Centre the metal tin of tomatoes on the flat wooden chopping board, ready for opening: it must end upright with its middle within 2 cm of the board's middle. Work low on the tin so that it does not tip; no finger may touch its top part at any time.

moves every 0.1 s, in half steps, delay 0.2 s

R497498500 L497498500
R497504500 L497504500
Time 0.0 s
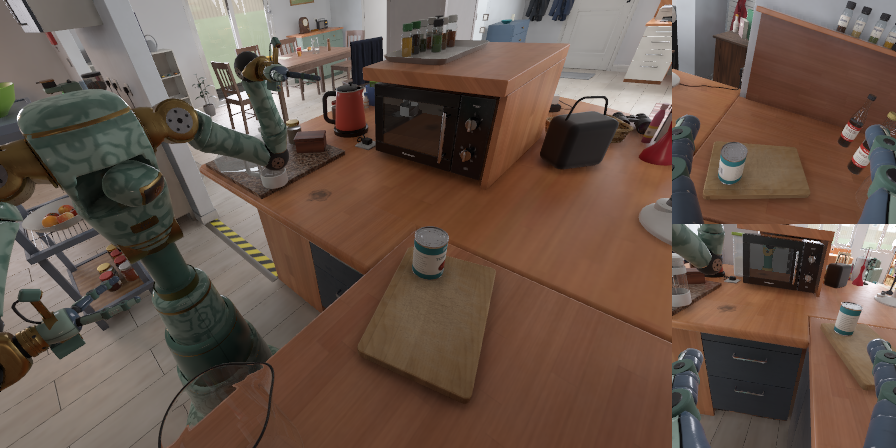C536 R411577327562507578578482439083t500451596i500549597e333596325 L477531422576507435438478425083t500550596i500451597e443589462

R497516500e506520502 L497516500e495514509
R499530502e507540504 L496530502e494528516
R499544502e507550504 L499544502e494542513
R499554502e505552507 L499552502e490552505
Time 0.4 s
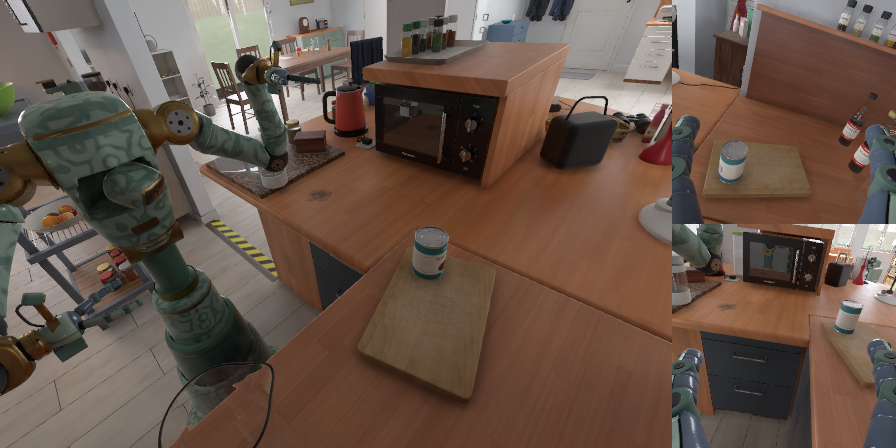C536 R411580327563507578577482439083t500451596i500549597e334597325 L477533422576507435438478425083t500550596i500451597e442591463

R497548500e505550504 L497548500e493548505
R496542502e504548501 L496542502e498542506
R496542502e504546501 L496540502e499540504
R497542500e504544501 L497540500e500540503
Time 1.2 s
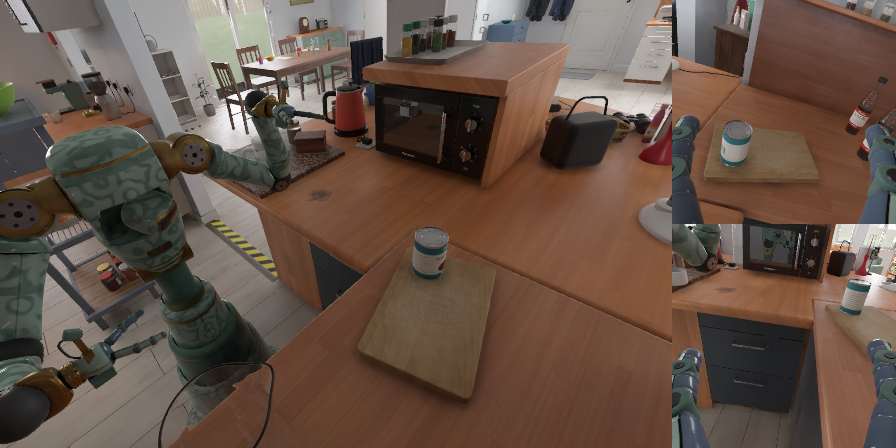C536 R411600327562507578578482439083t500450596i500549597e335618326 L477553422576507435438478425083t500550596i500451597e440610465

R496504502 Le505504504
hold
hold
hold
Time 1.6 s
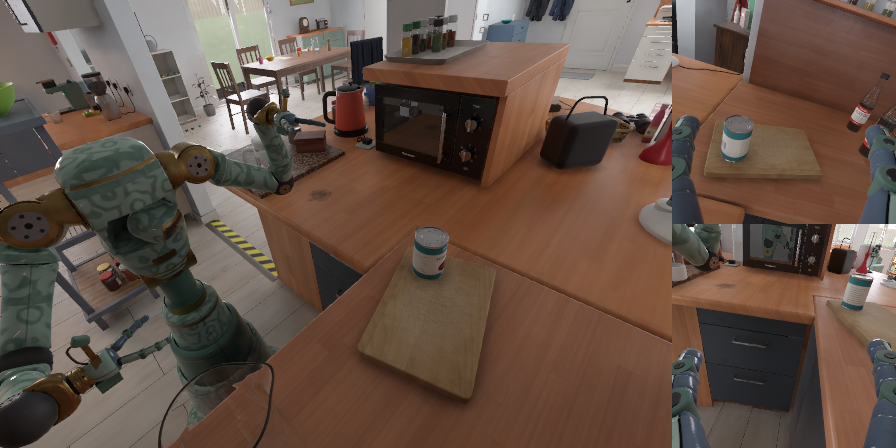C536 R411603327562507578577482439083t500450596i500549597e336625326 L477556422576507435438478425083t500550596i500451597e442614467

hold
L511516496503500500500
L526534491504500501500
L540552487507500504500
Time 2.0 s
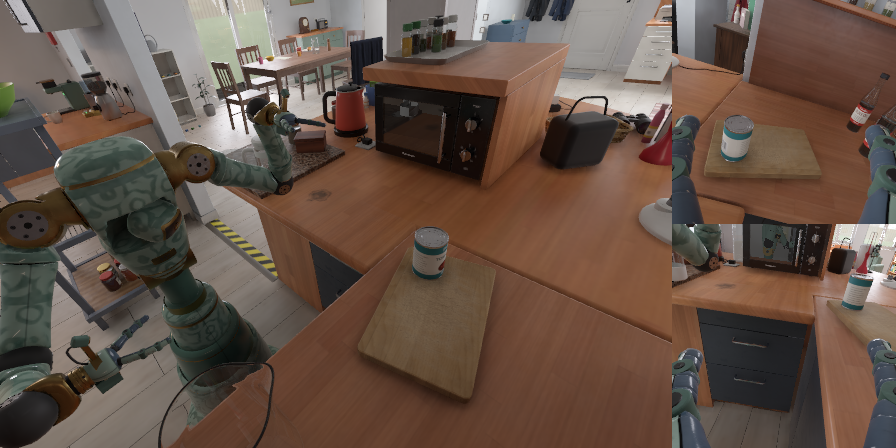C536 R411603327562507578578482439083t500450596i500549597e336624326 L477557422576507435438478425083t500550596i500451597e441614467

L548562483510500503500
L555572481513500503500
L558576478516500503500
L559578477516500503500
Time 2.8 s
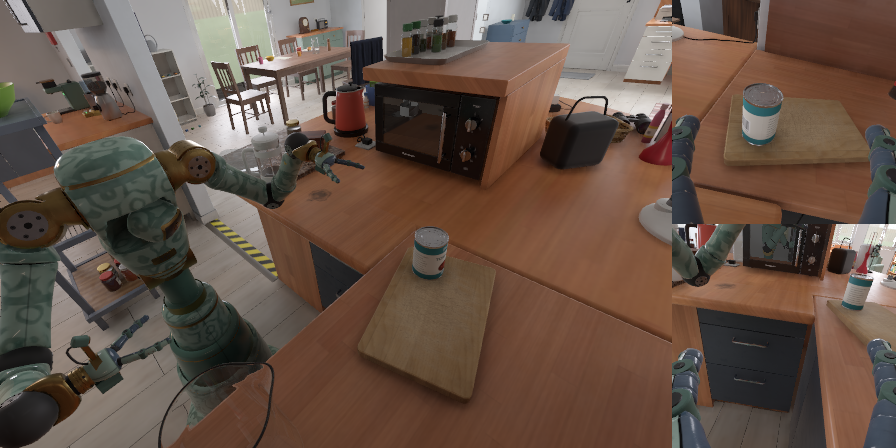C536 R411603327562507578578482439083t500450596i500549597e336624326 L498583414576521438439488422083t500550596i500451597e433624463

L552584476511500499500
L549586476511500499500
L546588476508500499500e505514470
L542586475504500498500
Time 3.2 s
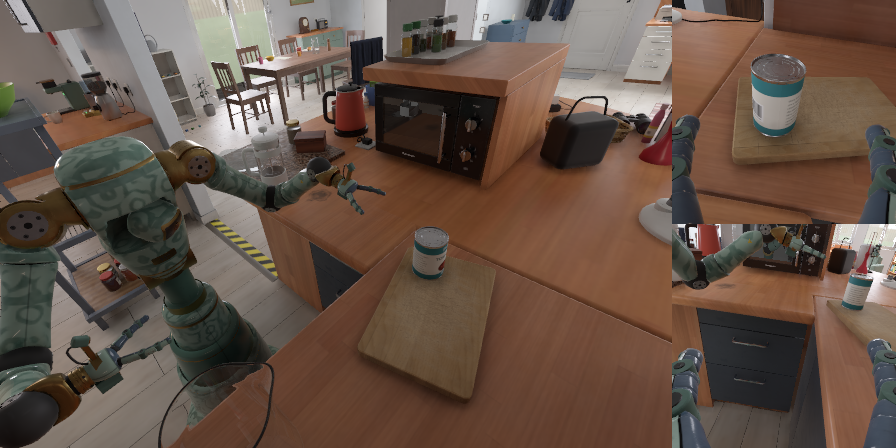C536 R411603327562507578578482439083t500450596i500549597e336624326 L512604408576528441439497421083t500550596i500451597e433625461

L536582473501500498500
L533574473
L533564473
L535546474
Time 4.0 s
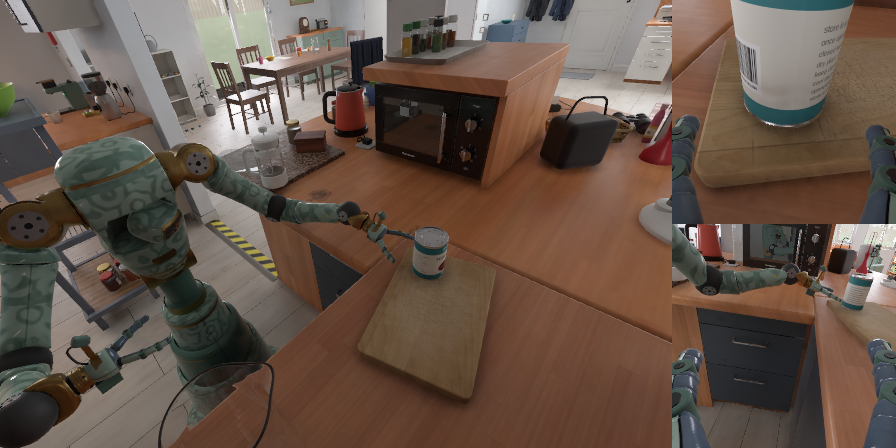C536 R411603327562507578578482439083t500450596i500549597e336625326 L529632397576529442439500421083t500550596i500451597e438627449

L503498497
hold
hold
hold
hold
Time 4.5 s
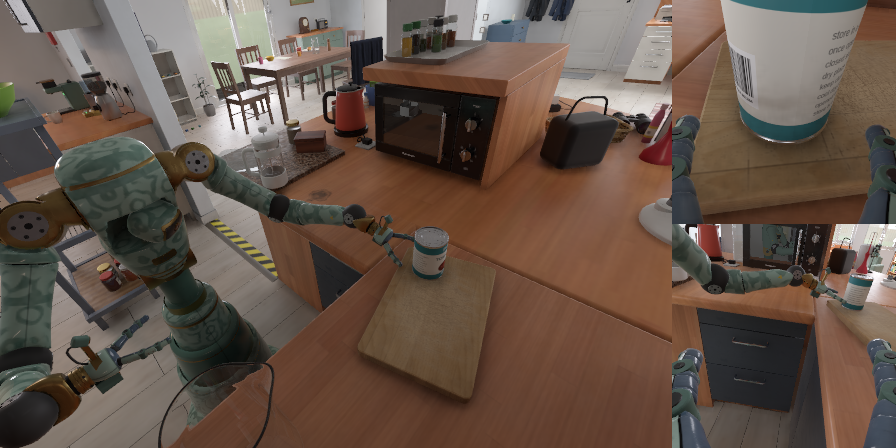C536 R411603327562507578578482439083t500450596i500549597e335625326 L532632395576529442439500421083t500550596i500451597e441625446

L496496502
hold
L496498502
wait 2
L510498488
L526498475
L537498469
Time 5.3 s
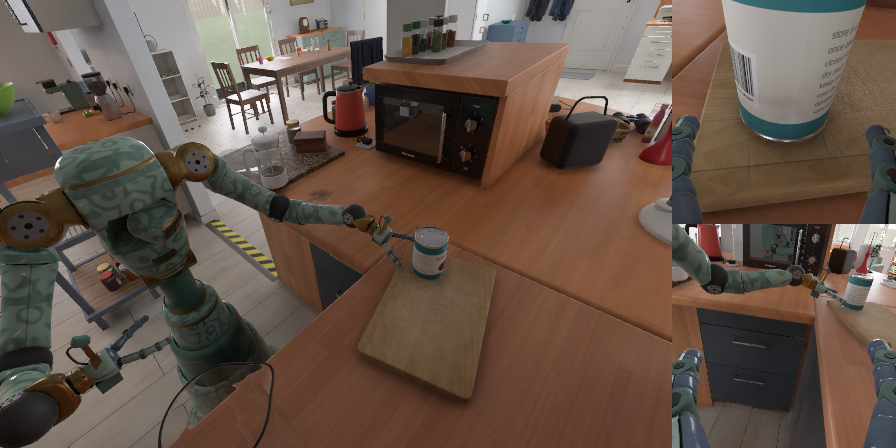C536 R411603327562507578578482439083t500450596i500549597e336625326 L532632395576529442439500421083t500550596i500451597e441625446

L537498471
L531498476
L521498481
L511496491
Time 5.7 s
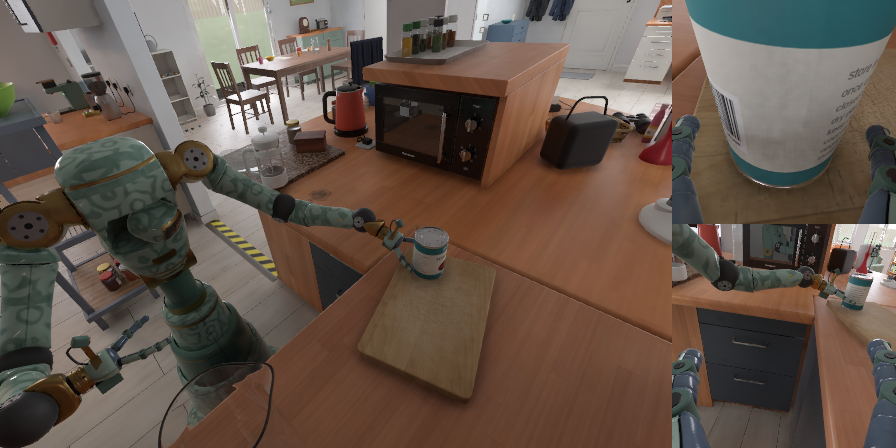C536 R411603327562507578578482439083t500450596i500549597e336625326 L539632389576529442439500421083t500550596i500451597e447621439

hold
hold
hold
hold
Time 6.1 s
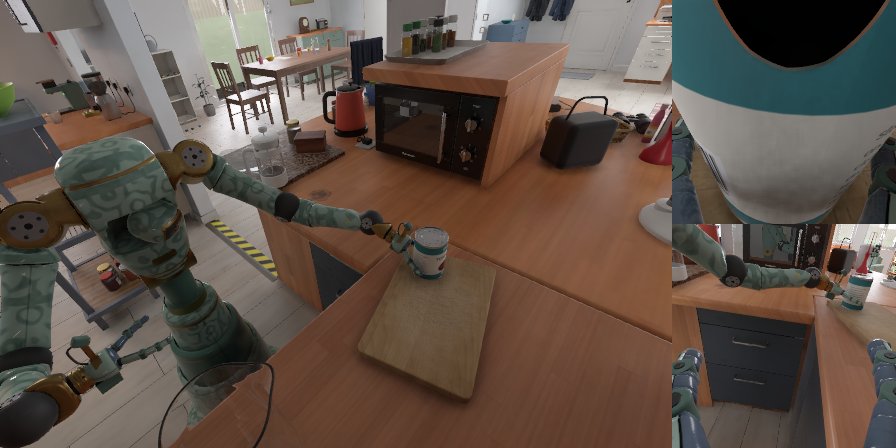C536 R411603327562507578578482439083t500450596i500549597e335625326 L542632386576529441439500421083t500550596i500451597e450617435

Lt500496500i500505500
Lt500495500
Lt500495500i500505500
Lt500496500i500504500
Lt500496500i500505500
hold
Lt500497500i500504500
Lt500501500i500501500
Lt500481501i500530498
Lt500462494i500553482
L496498499t500450484i500562463
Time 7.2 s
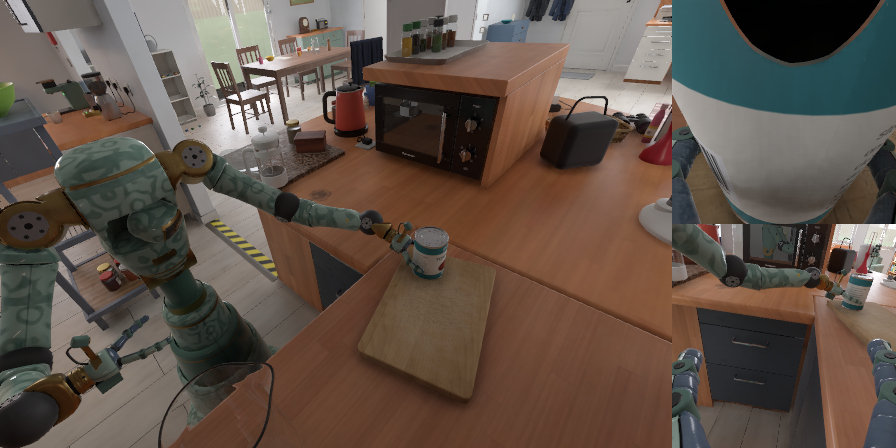C536 R411603327562507578578482439083t500450596i500549597e335625326 L542632386576529442439500421071t500542596i500460597e450617435

L495494488
L494492476t500451481i500560460
L492490459500502500500
R497498500 L492490448500504500500
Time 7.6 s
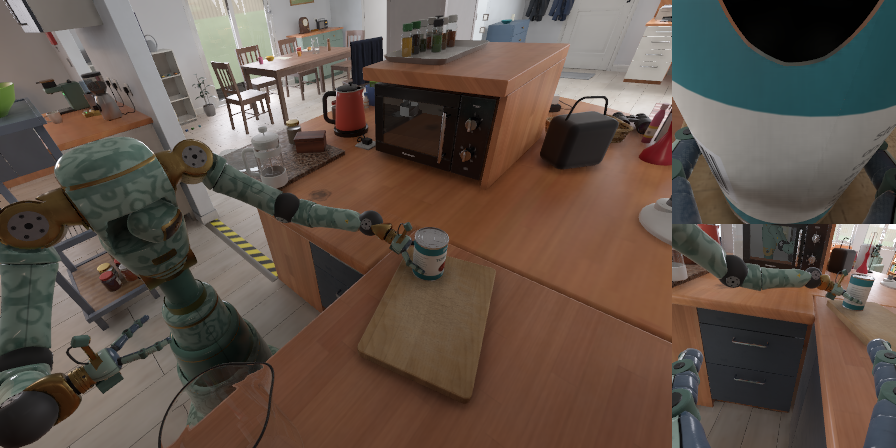C536 R411603327562507578578482439083t500450596i500549597e335625326 L542632385576529442439500421066t500539597i500462597e450617434

L491492443
L488492440500504500500e503488447
L488494443
L490496450500504500500
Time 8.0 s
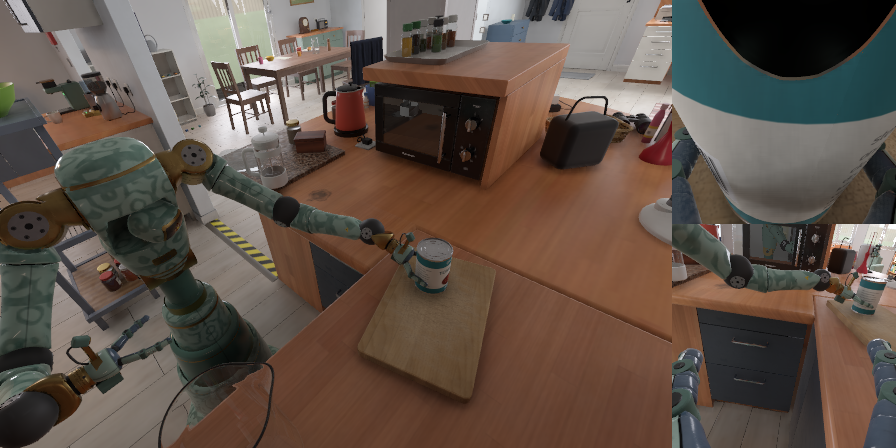C536 R411603327562507578578482439083t500450596i500549597e335625326 L541631374574530440437500422066t500539597i500462597e451616428

L491498458
L492500467
L492500472
L493500481
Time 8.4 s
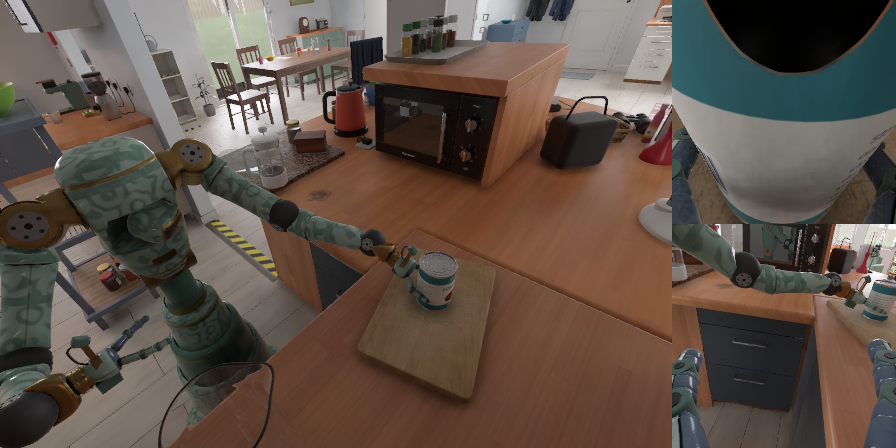C536 R411603327562507578578482439083t500450596i500549597e335625326 L540632363573530438435500424066t500539597i500461597e452613419

L494500492500502500500
L494500498
Lt500454482i500562459
hold
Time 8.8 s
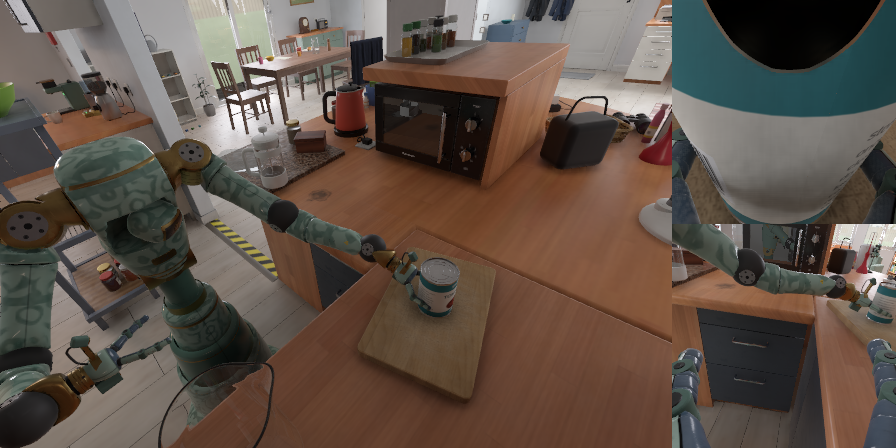C536 R411603327562507578578482439083t500450596i500549597e335625326 L539632359573529438435500424066t500537597i500460597e452611415

L496500502t500463491i500558474
Lt500487500i500532497
Lt500501500i500499500
Lt500503500i500497500
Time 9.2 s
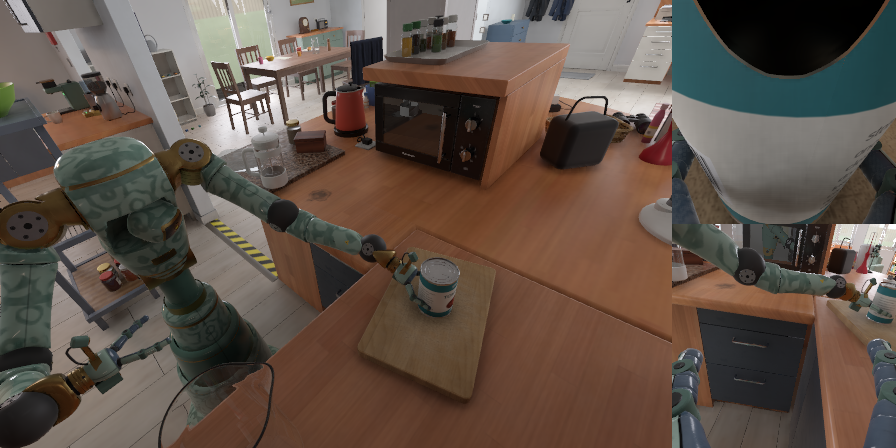C536 R411603327562507578578482439083t500450596i500549597e336625326 L539632359572529438435500424066t500537597i500460596e452611415

L494500500t500504500i500495500
Lt500513499i500491500
Lt500511499i500493500
Lt500506500i500497501
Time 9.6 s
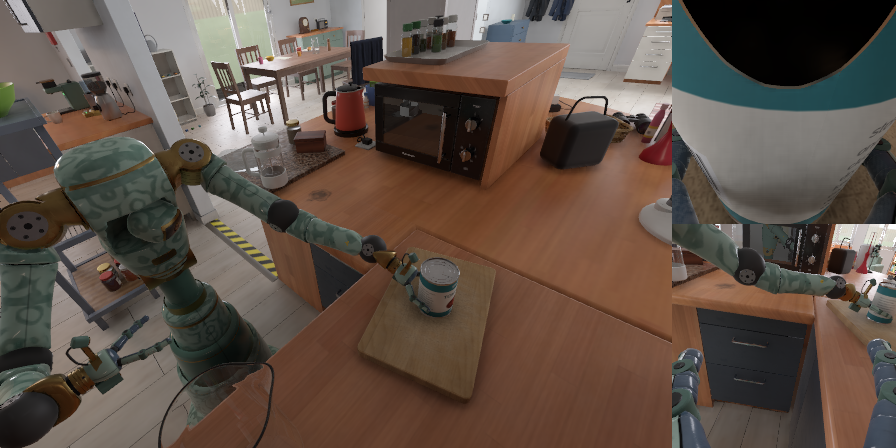C536 R411603327562507578578482439083t500450596i500549597e336625326 L539633359572530438435500424075t500542596i500455596e452611415

hold
hold
L493496505i500501500
L480496514
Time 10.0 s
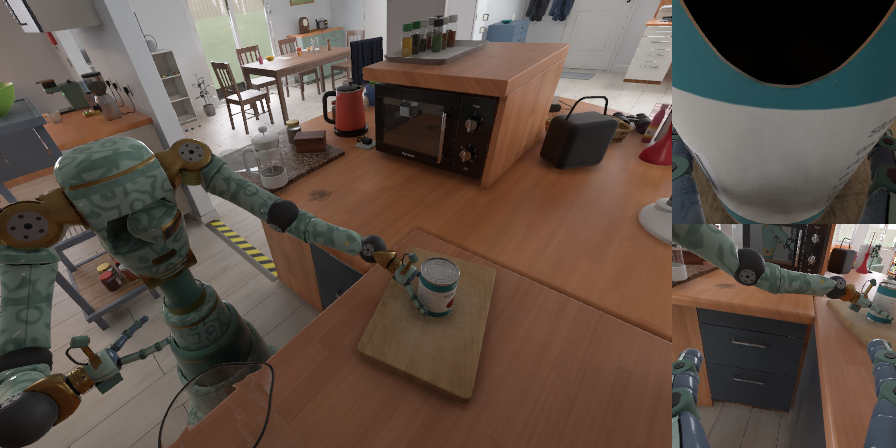C536 R411603327562507578577482439083t500450596i500549597e335625326 L539633359572530438435500424083t500551596i500449597e452611415

L464494527
L448488543
L439480553
L438464555e456552552
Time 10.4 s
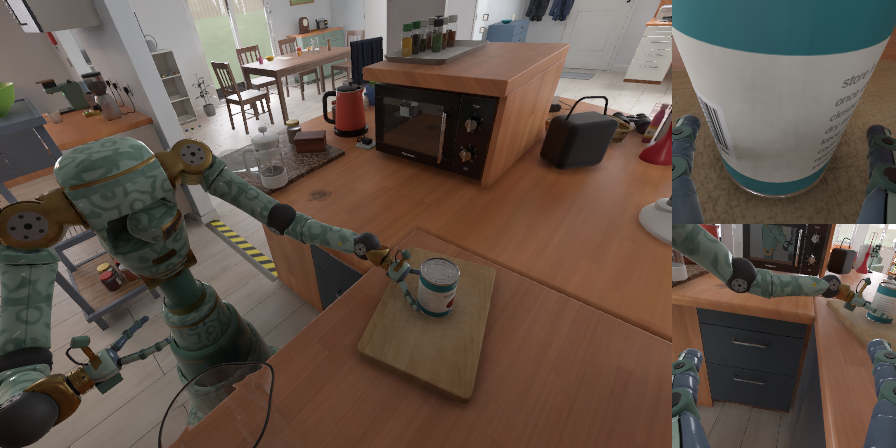C536 R411603327562507578578482439083t500450596i500549597e335625326 L536632362572530438435500424083t500550597i500451597e449617420

L443446546
L459436533
L473434522
L485440511
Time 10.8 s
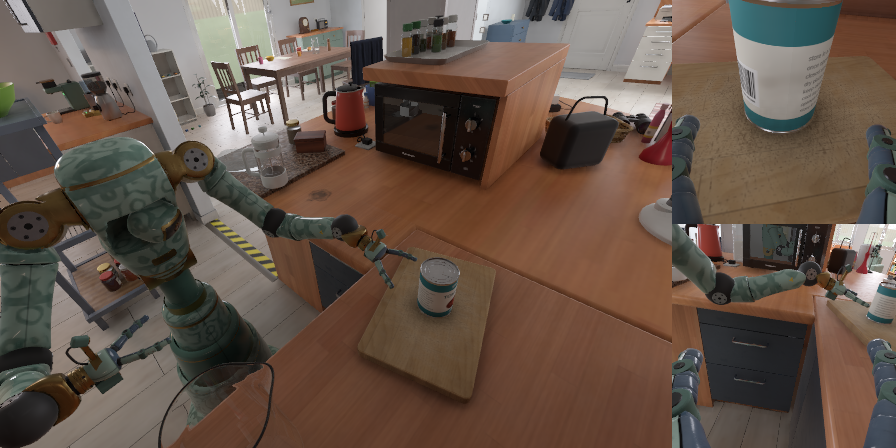C536 R411603327562507578578482439083t500450596i500549597e336625326 L524626373572530438435500424083t500550597i500451597e440628432

L491450508
L495470503
hold
hold
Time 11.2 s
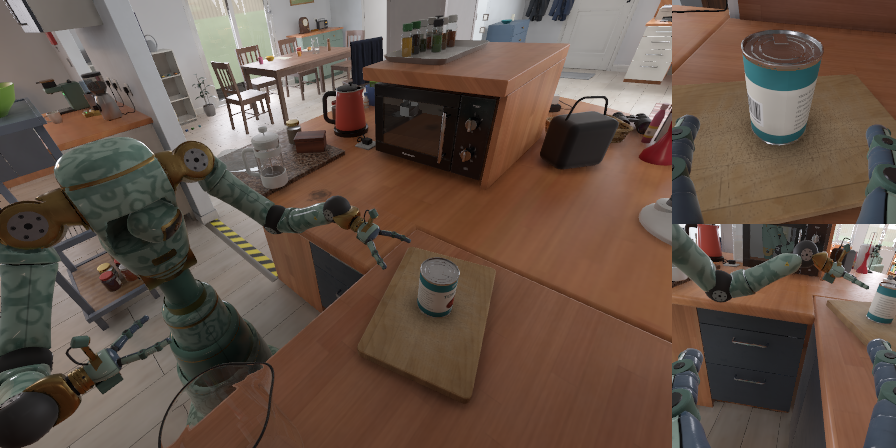C536 R411603327562507578578482439083t500450596i500549597e336625326 L520613376572530438435500424083t500550597i500451597e441627434

hold
hold
hold
hold
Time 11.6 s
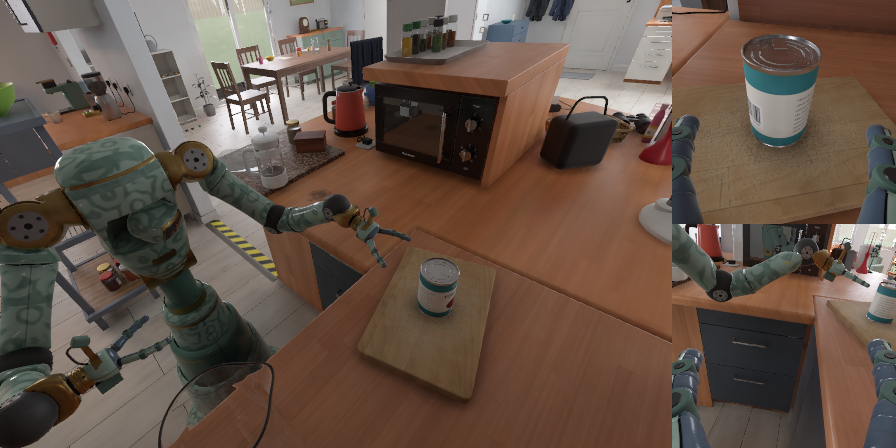C536 R411603327562507578578482439083t500450596i500549597e336625326 L520612376572530438435500424083t500550597i500451597e441627434

hold
hold
hold
hold
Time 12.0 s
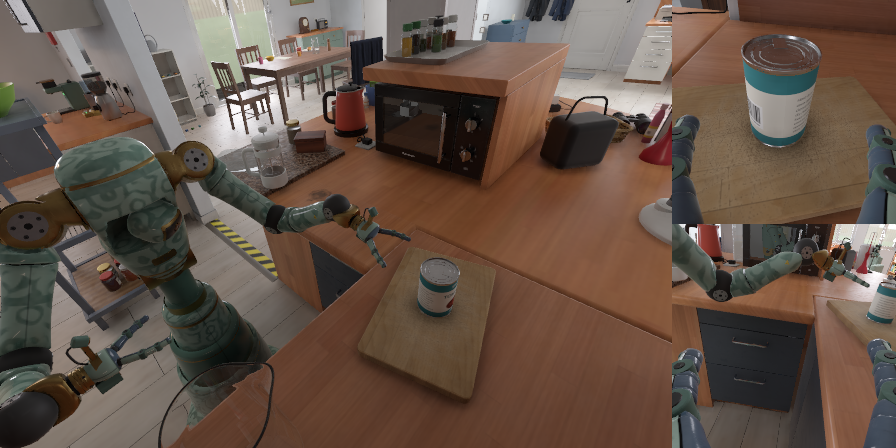C536 R411603327562507578578482439083t500450596i500549597e336625326 L520612376572530438435500424083t500550597i500451597e441627434

done
